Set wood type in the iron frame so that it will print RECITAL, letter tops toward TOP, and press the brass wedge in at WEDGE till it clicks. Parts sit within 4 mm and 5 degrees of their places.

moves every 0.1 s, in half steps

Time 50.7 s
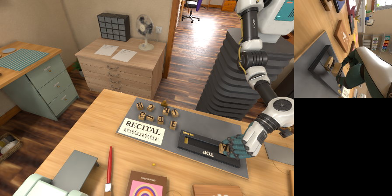C545 R577626309438575524465500406017t515524624i515568625m507545563r490542556l478542551e629583398

R502508503
R504506502
R502508503
R504510502
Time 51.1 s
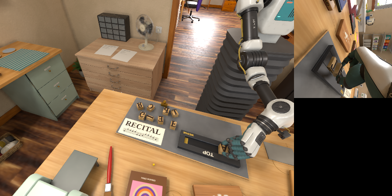C545 R578628309438575524464500407017t515524624i515568625m507545563r490542556l478542551e628583398

R506508501
R509504498
R509504498t502515497r499501500
R507506500
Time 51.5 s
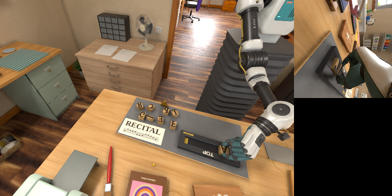C545 R579630309438575524464500407017t515524624i515568625m507545563r490542556l478542551e629582397

hold
R503502500
R503498500
hold
hold
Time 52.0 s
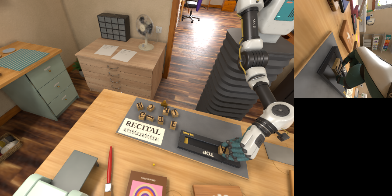C545 R579631308438575524464500407017t515524624i515568625m507545563r489543556l478542551e628582397

Rt502508499i501493499
R503494500t501500500i500500501
R503492500t500498500i500502500
R503490500t500496500i500504500
R502484503t500491499i500510499m500499503r500499502l500499501
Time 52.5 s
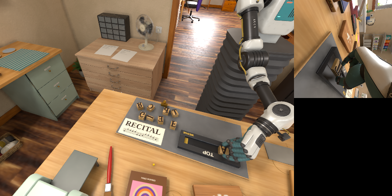C545 R579630308438575524464500407021t515522625i515570626m507545563r489543556l478542551e629582397

R502476503500504500500t500492500m500499506r500499504l501498505
R499464506499510498500t500495500i500506500l500499504
R492454509496516495500m500500506r500499506l501498504
R482462519489530488500m500500506l501499504
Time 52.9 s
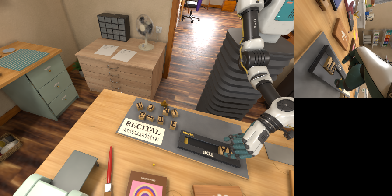C545 R578623310443577527456500410032t514514624i515579626m507543570r490541562l478539555e629582397

R471474532482544483500r500499505l501499504
R467484540480554480500
R466490541479556478500
R467494540477554480500l500500501
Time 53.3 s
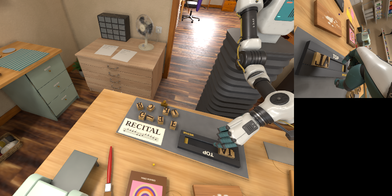C545 R572622317465588532427496432032t515514625i515579626m507543574r490540565l479539559e625581396

R467494540475554484500
R470494537476554485500
R469494538475556486500
R472494539474556489500
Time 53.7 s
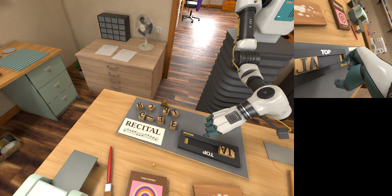C545 R567622323484595526409496459032t515514625i515579626m507543574r490540566l478539559e620582398

R472496539474556492500
R473494538474556495500
R473494538473556498500
R474496539474556499500
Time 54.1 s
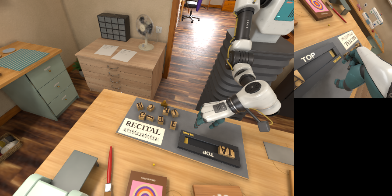C545 R560622331496599510400496503032t515514625i515579626m507543574r490540566l478539559e615584401

R474496539474556502500
R474496539474556505500
R474496539474556509500
R477496540474556512500
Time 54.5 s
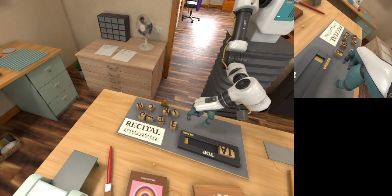C545 R555622338493600493409496541032t515514625i515579626m507543574r490540566l478539559e612587404

R477496540475556514500
R477498542475556516500
R476498541476554518500
R477498542477554522500
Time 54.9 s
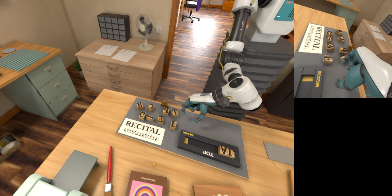C545 R549622345477596482431497572032t515514625i515579626m507543574r490540566l478539559e610589408

R474498542479554526500
R473498543479552528500
R471500544480550530500
R474502542482546529500
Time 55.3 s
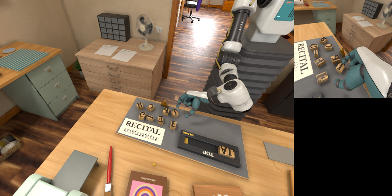C545 R542622353452586481461499592032t515514625i515579626m507543574r490540566l478539559e608591411

R478504537485538526500
R484510529490526520500
R490514520497514512500
R497510510
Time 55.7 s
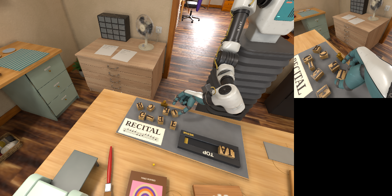C545 R538624358439578485476500597032t515514625i515579626m507543574r490540566l478539559e607591412

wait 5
R504496502
hold
hold
hold
R501508502500502503500t500502500i500498500
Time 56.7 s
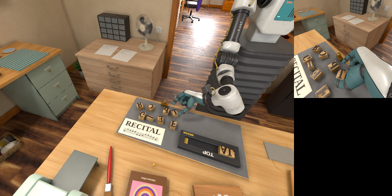C545 R539625359439578485476500597032t515514625i515579626m507543574r490540566l478539559e607591412

R501520502500504503500t501507499i501493499m500500499r500500499l501501499
R501526502t500502500i500498500m500500501r500500501l501500500
R501524502t501508499i501493499m500500499r500500499l501500499
R502520503t500502500i500498500m500500501r500500501l500500501
